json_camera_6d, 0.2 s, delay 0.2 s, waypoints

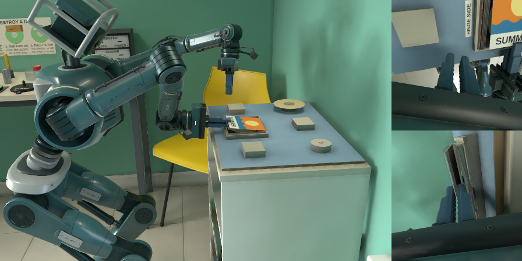R 105 -28 1366, 100 5 5, -6 93 37, 5. L 122 -144 1479, -3 98 17, -25 16 -95, 10. Base. Camera 537, -4 -93 -38
{"right": {"position": [0.105, -0.028, 1.366], "rotation": [0.026, 0.373, -0.928, -0.062, 0.927, 0.371], "gripper": 0.005}, "left": {"position": [0.122, -0.144, 1.479], "rotation": [0.968, 0.072, -0.243, -0.251, 0.161, -0.954], "gripper": 0.010}, "base": [0.000, 0.000, 0.000]}

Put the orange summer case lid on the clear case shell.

{"right": {"position": [0.103, -0.028, 1.366], "rotation": [0.035, 0.371, -0.928, -0.074, 0.927, 0.368], "gripper": 0.006}, "left": {"position": [0.121, -0.143, 1.478], "rotation": [0.967, 0.071, -0.243, -0.251, 0.161, -0.954], "gripper": 0.010}, "base": [0.000, 0.000, 0.000]}
